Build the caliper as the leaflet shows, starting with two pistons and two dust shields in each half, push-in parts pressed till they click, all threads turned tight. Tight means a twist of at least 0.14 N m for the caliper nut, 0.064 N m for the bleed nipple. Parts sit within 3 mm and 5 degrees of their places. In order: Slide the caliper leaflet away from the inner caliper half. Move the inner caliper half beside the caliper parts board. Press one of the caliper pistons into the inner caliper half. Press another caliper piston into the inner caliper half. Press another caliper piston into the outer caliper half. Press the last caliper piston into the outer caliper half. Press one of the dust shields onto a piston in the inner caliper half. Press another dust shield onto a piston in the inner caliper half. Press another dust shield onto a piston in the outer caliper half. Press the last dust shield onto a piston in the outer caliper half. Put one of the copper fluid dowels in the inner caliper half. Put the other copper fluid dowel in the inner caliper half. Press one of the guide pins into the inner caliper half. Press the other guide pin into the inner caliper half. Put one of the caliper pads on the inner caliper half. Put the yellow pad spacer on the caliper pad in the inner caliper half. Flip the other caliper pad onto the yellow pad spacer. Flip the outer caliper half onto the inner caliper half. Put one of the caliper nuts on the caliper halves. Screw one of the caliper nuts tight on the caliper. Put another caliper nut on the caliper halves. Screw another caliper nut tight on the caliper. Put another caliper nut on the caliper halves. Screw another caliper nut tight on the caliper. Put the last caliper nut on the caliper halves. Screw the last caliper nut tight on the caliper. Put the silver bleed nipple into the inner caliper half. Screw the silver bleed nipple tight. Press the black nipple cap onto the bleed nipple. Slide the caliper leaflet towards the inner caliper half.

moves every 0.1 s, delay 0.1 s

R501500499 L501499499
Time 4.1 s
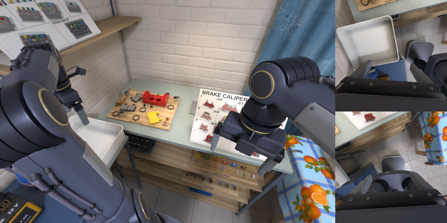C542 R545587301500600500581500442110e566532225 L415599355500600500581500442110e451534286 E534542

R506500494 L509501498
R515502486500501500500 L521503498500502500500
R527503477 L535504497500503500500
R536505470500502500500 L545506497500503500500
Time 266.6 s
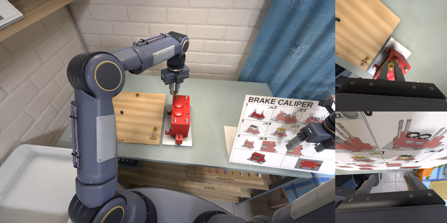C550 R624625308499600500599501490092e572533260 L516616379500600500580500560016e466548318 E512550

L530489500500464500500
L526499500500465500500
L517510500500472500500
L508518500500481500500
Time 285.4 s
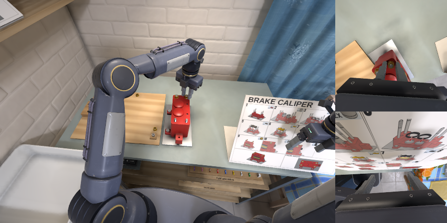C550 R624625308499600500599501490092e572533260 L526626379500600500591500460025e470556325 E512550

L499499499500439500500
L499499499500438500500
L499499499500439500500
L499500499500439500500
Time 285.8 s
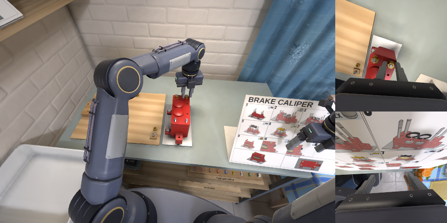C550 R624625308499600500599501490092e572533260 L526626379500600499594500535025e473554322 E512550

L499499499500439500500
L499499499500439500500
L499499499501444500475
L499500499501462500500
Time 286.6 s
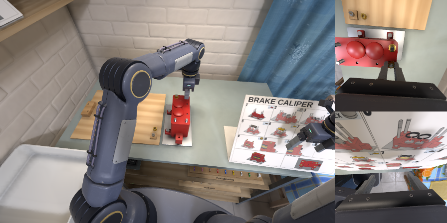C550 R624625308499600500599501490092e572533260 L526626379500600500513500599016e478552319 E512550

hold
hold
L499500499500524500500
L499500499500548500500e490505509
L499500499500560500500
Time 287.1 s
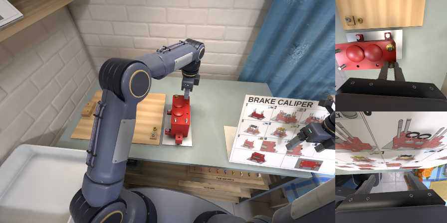C550 R624625308499600500599501490092e572533260 L525626379500600500543500590016e476553320 E512550

L499500499500562500500
L499500499500562500500
L499500499500560500500
L499500499500561500500
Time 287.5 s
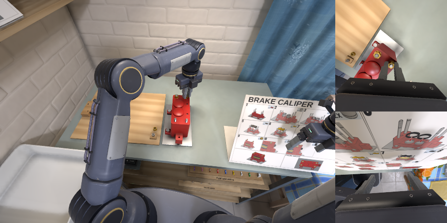C550 R624625308499600500599501490092e572533260 L525626379500600500597500525016e472554323 E512550

L500500500500561500500
L500500500500561500500
L500500500500561500500
L500500500500562500500
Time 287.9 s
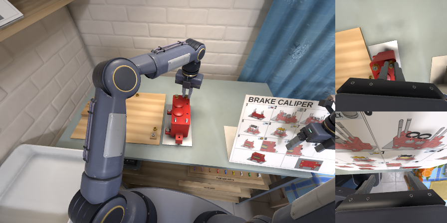C550 R624625308499600500599501490092e572533260 L525626379499600500582501442016e469556326 E512550

L500500500500561500500e491509509
L500500500500561500500
L500500499500560500500
L500500499500561500500
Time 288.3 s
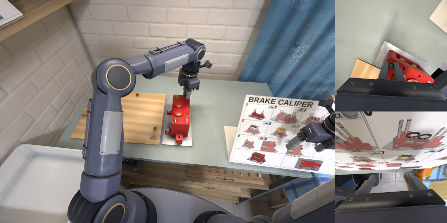C550 R624625308499600500599501490092e572533260 L525626379500600501498501400016e465559329 E512550

L500500499499562500500
L500500499499561500500
L500500499500560500500
L500500499500560499500
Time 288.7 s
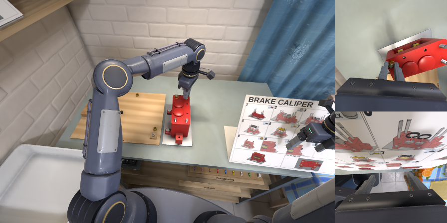C550 R624625308499600500599501490092e572533260 L525626379500600501430500428016e463562331 E512550

L500500499500562500500e494511509
L500500499500561500500
L500500499499560500500
L500500499499561500500
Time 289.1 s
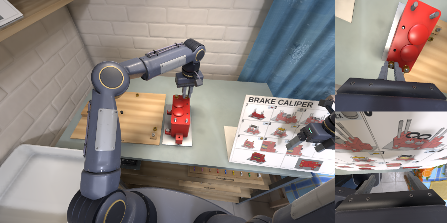C550 R624625308499600500599501490092e572533260 L526626379500600500402500518016e461566334 E512550

L500499499499558500510
L500499499500537499509
L500499499500515499500
hold
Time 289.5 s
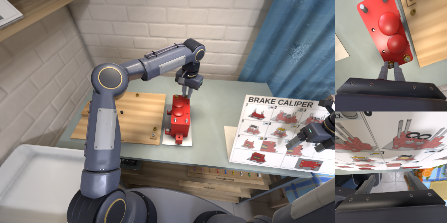C550 R624625308499600500599501490092e572533260 L526626379500600500419500558019e460567336 E512550

hold
hold
L498500499500496500500
L498500499500476500500
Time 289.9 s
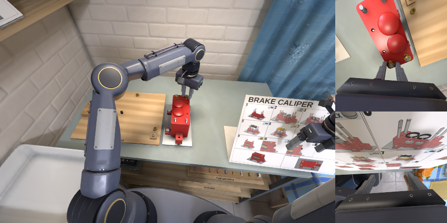C550 R624625308499600500599501490092e572533260 L526626379500600500417500556025e460567335 E512550

L499499499500454500500e503497498
L500499499500441500500
L499499499500439500500
L499499500500438500500
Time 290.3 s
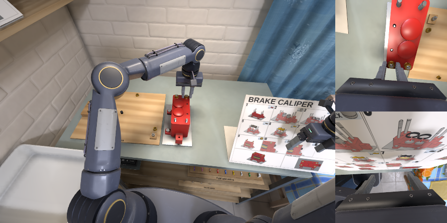C550 R624625308499600500599501490092e572533260 L526626379500600500401500485025e461565334 E512550

L499499499500439500500
L499499499500439500500
L499499499500439500500
L499499499500439500500
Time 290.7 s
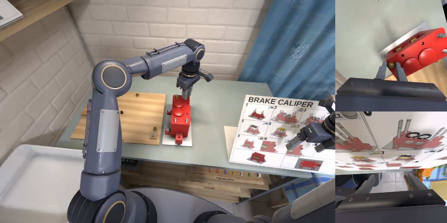C550 R624625308499600500599501490092e572533260 L526626379500600500447500415025e464561331 E512550

L499499499500438500500e506496496
L499499499500440500500
L499500499500438500500
L499499499500439500500
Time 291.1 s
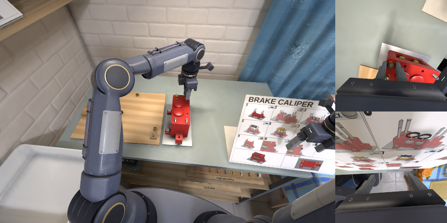C550 R624625308499600500599501490092e572533260 L526626379500600500531500405025e466559328 E512550

L499499499500439500500
L500499499500439500500
L499500499500438500500
L499499499500438500500
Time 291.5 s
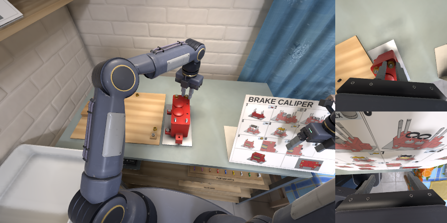C550 R624625308499600500599501490092e572533260 L526626379500600500593500463025e469556325 E512550

L499499499500439500500e508497496
L499499500500438500500
L499500500500439500500
L499499499500438500500
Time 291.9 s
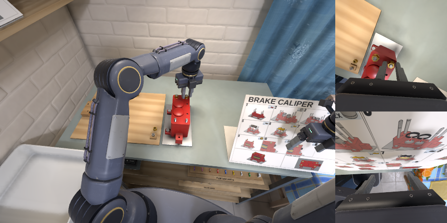C550 R624625308499600500599501490092e572533260 L526626379500600500582500557025e473554322 E512550

L500499498500440500500
L499499499500439500500
L499500499500443500475
L499499499500463500500
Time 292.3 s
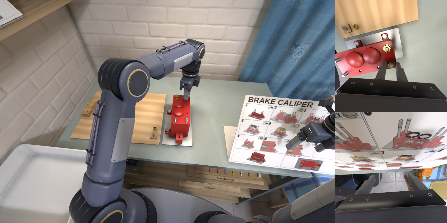C550 R624625308499600500599501490092e572533260 L526626379500600499515501599025e477552319 E512550

hold
hold
L499500500501500500500
hold
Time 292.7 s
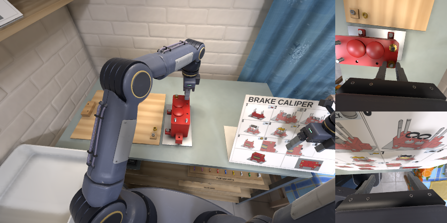C550 R624625308499600500599501490092e572533260 L526626379500600500509500600025e478552318 E512550

L499499499500500500500
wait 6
L498498499
hold
hold
L498498499500524500500
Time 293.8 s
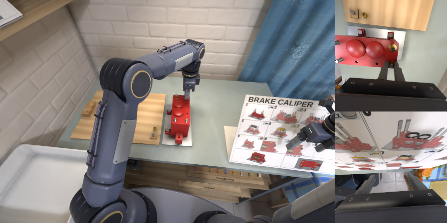C550 R624625308499600500599501490092e572533260 L525626379500600500509500600016e478552318 E512550

L498498499500548500500
L498498499500560500500e488505510
L498498500500561500500
L498498500500561500500
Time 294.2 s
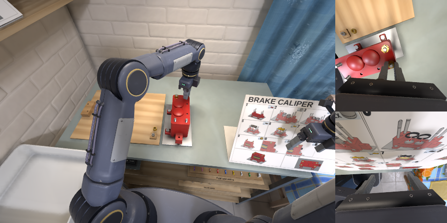C550 R624625308499600500599501490092e572533260 L525626379500600500567500574016e473553321 E512550

L499498500500561500500
L499498500500562500500
L499498500500561500500
L499498500499561500500
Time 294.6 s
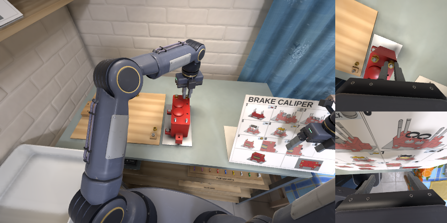C550 R624625308499600500599501490092e572533260 L525626379500600500599500486016e470555324 E512550

L499498500499562500500
L499498500500562500500
L499498500500561499500
L500498500500561499500e491509510
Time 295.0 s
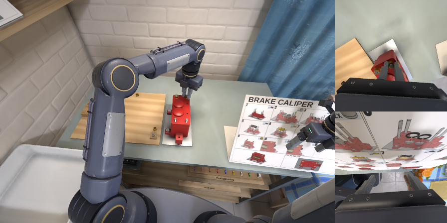C550 R624625308499600500599501490092e572533260 L525626379499600500553500415016e467558327 E512550

L500498500500561499500
L500498500500562499500
L500498500500561499500
L500498499500560499500
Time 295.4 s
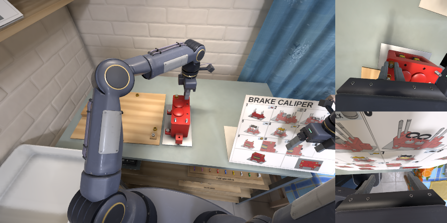C550 R624625308499600500599501490092e572533260 L525626379499600500469500405016e464561330 E512550

L500498499500560500500
L500498499500561500500
L500498499500561500500
L500498499500562500500e494512508
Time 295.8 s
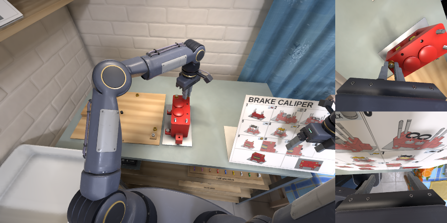C550 R624625308499600500599501490092e572533260 L525626379500600501408500461016e462563333 E512550

L500498499499557500500
L499498499499537500500
L499498499500516500500
hold
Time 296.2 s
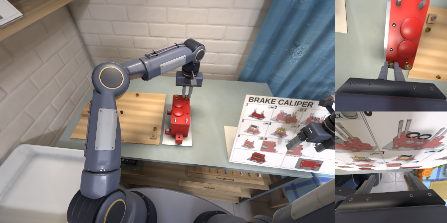C550 R624625308499600500599501490092e572533260 L525626379500600500401500512016e461566335 E512550

hold
L499498499500502500510
hold
hold
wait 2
